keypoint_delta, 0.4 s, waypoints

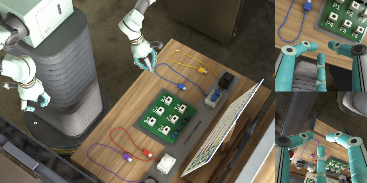R -420 1419 849, 0 100 0, 58 0 81, 29, tips 0 -27 146, 17 10 145, -17 10 145. L 20 1544 1103, 33 91 -24, 25 -33 -91, 22, tips 0 24 145, 14 -8 143, -14 -8 143. Base. Camera 1701, -2 84 53, 100 2 0

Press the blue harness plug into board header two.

R500500500497500495503500504t500500501i504502501m496502501 L536534519538472481510498484t500501502i507496503m493495503 B500500500
